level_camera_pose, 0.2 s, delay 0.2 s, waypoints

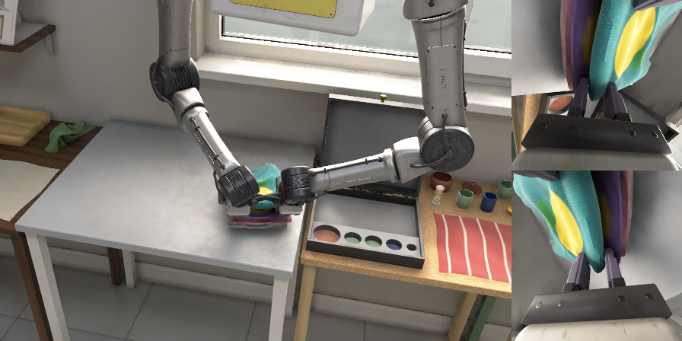R -10 813 1059, -1 76 65, 7 65 -76, 27. L 107 813 1071, -11 76 64, -8 -65 76, 27. Base. Camera 895, 2 56 83, 100 -4 0
R498703515499576565507565424027 L527703518489576564492435576027 B500500500

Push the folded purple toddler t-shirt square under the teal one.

R498700510499577563507563423036 L527700513489577563493436577036
